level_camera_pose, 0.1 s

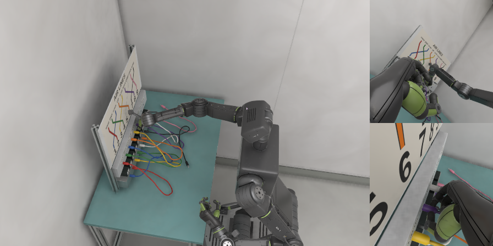R -291 1582 1296, -44 90 0, 22 11 97, 1, tips 17 35 106, 18 57 109, 7 45 62, -10 43 56, -22 42 51. L 98 1497 785, 10 -9 99, 87 48 -4, 17, tips 17 -25 106, 17 -69 108, 6 -44 75, -10 -40 66, -21 -39 59. Base. Camera 1746, -1 77 64, 100 2 0
R427896574456590500522511597001t500500500i500500500m500500500r500500500l500500500 L525874446510491599587548496017t500500500i500500500m500500500r500500500l500500500 B500500500

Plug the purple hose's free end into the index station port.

R428896574456590500522511597000t500499500i500501500 L525874446510491599587549496017l500500499
